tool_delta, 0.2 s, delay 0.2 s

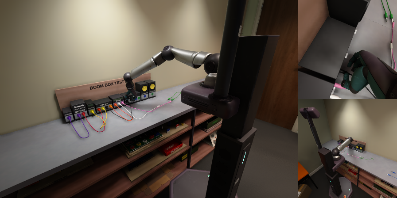R -194 462 1101, -52 85 1, 75 46 47, 10, tips 17 29 106, 18 65 108, 6 43 74, -10 41 65, -22 40 59. Base. Camera 515, -1 38 92, 100 3 0

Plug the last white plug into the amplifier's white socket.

R451528423466523543500t500500500i500500500m500500500r500499501l500499501 B500500500
